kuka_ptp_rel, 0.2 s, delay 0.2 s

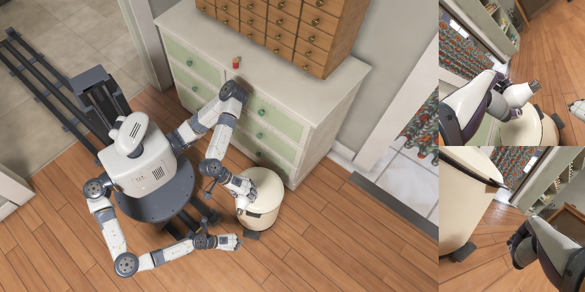R joints 76 12 -106 90 16 -23 72, 535 179 267, 19 37 -91, 51 75 41, 0, tips 21 44 81, 17 48 125, 6 44 74, -10 40 66, -22 39 59. L joints -19 136 44 125 86 -83 99, 478 268 601, 15 11 -98, -80 -57 -18, 50, tips 15 -13 125, 21 -80 125, 4 -76 125, -12 -72 122, -28 -74 109. Torso joints 91. Base. Camera 847 -9 1836, -44 23 -86, 57 82 -7

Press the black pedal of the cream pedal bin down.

R: PTP_REL {A1 0.46, A2 0.04, A3 -0.06, A4 0.31, A5 0.41, A6 -0.15, A7 0.01}
L: PTP_REL {A1 0.28, A2 0.07, A3 0.09, A4 -0.32, A5 0.36, A6 -0.10, A7 -0.43}
L: GRIP(35.2)
SET_torso({t1 -18.4})
